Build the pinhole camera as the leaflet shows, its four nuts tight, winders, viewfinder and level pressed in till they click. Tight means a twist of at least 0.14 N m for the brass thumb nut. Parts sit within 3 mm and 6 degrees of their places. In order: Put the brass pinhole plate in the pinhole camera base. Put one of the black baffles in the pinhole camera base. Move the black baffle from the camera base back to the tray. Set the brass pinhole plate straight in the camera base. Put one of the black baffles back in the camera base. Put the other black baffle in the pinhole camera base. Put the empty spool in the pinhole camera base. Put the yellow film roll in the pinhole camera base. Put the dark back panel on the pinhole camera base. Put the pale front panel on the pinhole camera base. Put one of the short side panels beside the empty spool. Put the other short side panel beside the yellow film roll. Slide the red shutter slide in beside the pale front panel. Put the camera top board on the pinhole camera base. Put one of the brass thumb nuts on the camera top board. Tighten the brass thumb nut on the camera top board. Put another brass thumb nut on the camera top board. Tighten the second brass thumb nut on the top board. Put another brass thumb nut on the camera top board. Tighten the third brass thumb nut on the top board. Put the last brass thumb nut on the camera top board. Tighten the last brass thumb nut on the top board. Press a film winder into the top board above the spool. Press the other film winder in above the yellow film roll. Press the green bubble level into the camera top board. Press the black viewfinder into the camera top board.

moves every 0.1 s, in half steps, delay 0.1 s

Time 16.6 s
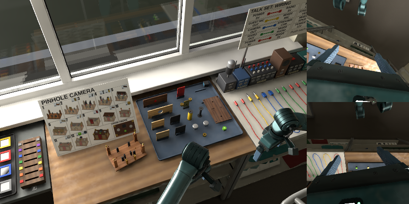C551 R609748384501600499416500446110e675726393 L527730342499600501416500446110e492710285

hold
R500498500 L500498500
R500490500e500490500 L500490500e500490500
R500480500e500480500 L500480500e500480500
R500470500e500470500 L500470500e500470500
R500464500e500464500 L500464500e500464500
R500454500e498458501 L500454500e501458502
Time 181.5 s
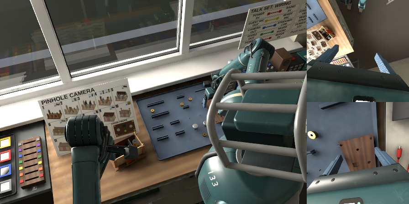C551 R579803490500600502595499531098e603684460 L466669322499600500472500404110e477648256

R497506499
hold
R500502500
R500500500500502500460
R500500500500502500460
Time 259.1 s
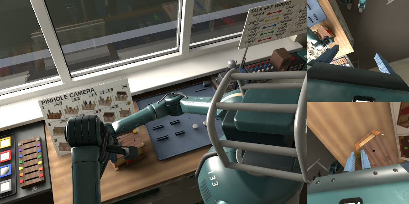C551 R453786398501600501500499600018e521724427 L466669322499600500472500404110e477648256

R500500500500562500500
R500500500500546500500
R500500500500536500500
R500500500500534500500
R500500500500534500500
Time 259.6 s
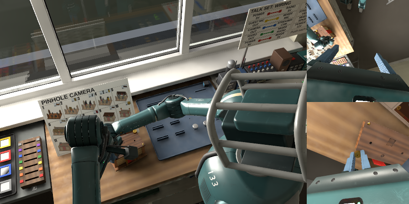C551 R453786398501600500551499586018e522726426 L466669322499600500472500404110e477648256

R500500500500534500500
R500500500500534500500
R500500500500536500500
R500500500500536500500
R500500500500534500500
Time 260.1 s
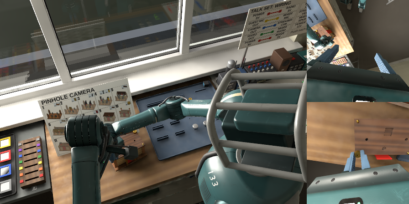C551 R453786398501600500575499566017e522728425 L466669322499600500472500404110e477648256

R500500500500524500500
R500500500500516500500
R500500500500512500500
R500500500500512500500
R500500500500512500500
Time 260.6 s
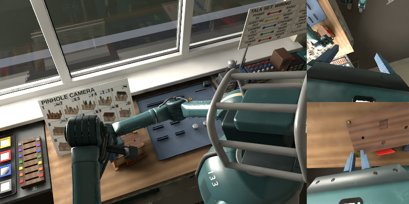C551 R453786398501600500587499549017e522728424 L466669322499600500472500404110e477648256

R500500500500512500500
R500500500500514500500
R500500500500514500500
R500500500500512500500
R500500500500512500500
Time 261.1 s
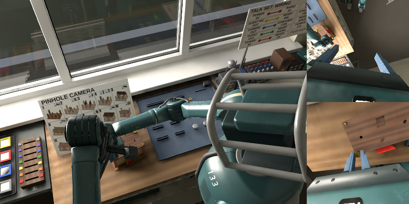C551 R453786398501600500592499539017e522729424 L466669322499600500472500404110e477648256

R500500500500514500500
R500500500500514500500
R500500500500512500500
R500500500500512500500
R500500500500514500500
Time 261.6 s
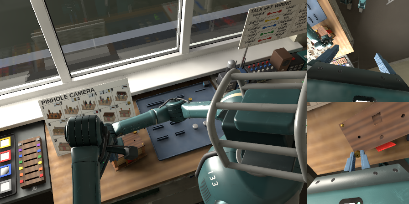C551 R453786398501600500596499529017e522729423 L466669322499600500472500404110e477648256

R500500500500498500500
hold
hold
hold
hold
R500500500500498500514
